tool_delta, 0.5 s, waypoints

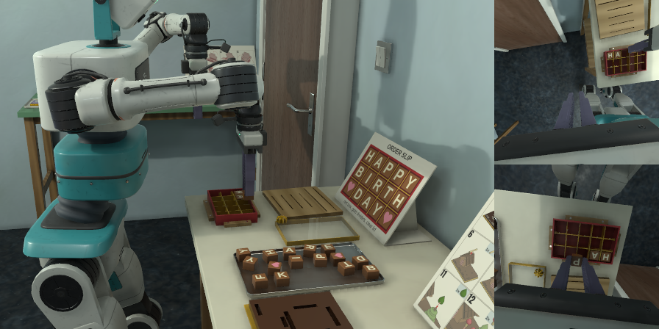R 11 495 1237, 0 100 0, -17 1 99, 26. L -142 344 1455, 0 100 0, 20 0 -98, 14. Base. Camera 562, 0 33 95, 100 -2 0

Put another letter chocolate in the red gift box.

R511516506499500497497 L500500500500500500500 B500500500
